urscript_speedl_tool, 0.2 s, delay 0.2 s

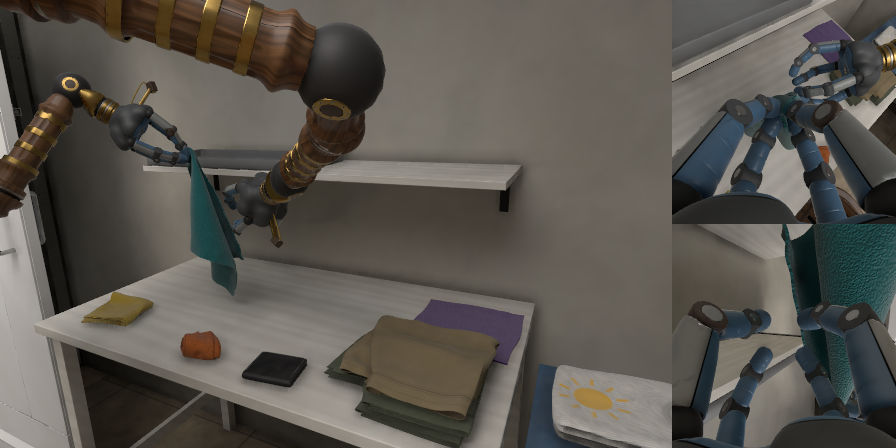R -243 257 1137, -51 42 75, -75 -64 -15, 46, tips 0 -33 179, 33 0 179, 0 33 179, -33 0 179. L -396 105 1157, 80 58 17, 59 -70 -40, 2, tips 0 10 180, 13 -3 181, 2 -11 180, -11 3 182. Base. Camera 545, -1 25 97, 100 3 0

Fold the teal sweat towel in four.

speedl(in_tool([0.018, -0.016, -0.017, -0.01, -0.06, -0.03]), a=5) # right
rq_move(194) # right
set_thumb([0.000, 0.000, 0.000]) # right
set_index([0.000, 0.000, 0.000]) # right
set_middle([0.000, 0.000, 0.000]) # right
set_ring([0.000, 0.000, 0.000]) # right
speedl(in_tool([0.000, 0.000, 0.000, 0.00, 0.00, 0.00]), a=5) # left
rq_move(255) # left
set_thumb([0.000, 0.000, 0.000]) # left
set_index([0.000, 0.000, 0.000]) # left
set_middle([0.000, 0.000, 0.000]) # left
set_ring([0.000, 0.000, 0.000]) # left
set_base([0.000, 0.000, 0.00])
